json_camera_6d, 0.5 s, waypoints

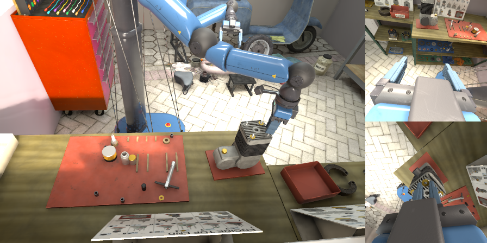R 313 23 776, -8 69 72, -33 67 -67, 18. L 255 -420 1177, -8 98 -18, -100 -8 -3, 94. Base. Camera 803, 8 -68 -72
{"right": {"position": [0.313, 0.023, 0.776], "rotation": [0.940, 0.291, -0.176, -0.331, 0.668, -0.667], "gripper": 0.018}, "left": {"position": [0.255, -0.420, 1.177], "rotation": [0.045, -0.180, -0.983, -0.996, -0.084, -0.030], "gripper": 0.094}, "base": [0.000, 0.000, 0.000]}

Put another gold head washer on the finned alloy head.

{"right": {"position": [0.303, 0.035, 0.782], "rotation": [0.940, 0.291, -0.176, -0.331, 0.668, -0.667], "gripper": 0.000}, "left": {"position": [0.255, -0.421, 1.177], "rotation": [0.045, -0.181, -0.983, -0.996, -0.084, -0.030], "gripper": 0.094}, "base": [0.001, -0.001, -0.001]}
